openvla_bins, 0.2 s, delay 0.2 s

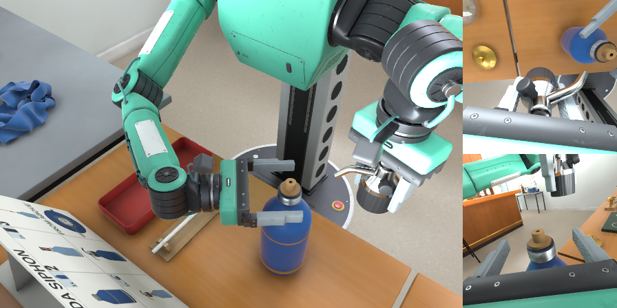R 102 61 632, 100 -3 -2, 0 72 -70, 100. L 213 51 537, 4 70 71, -57 -57 59, 51. Camera 722, -3 -70 -71

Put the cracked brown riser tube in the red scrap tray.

129 127 127 128 128 128 78 128 128 128 128 128 128 96
